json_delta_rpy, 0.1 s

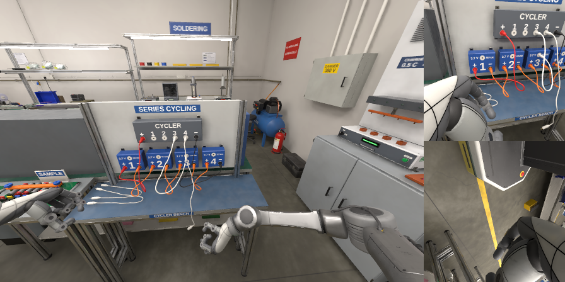R 516 5 710, 54 78 -33, -76 28 -58, 12, tips 16 31 123, 18 71 124, 7 47 80, -11 44 72. L 450 361 962, 5 -57 -82, -100 -9 0, 11, tips 17 -31 122, 18 -70 123, 7 -47 80, -11 -43 71. Base. Camera 146 -6 1339, 90 -7 -44, -8 -100 0

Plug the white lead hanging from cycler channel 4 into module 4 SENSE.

{"right": {"position": {"x": 3.4, "y": 1.6, "z": -5.8}, "rotation": {"roll": 3.6, "pitch": 1.9, "yaw": -1.2}}}
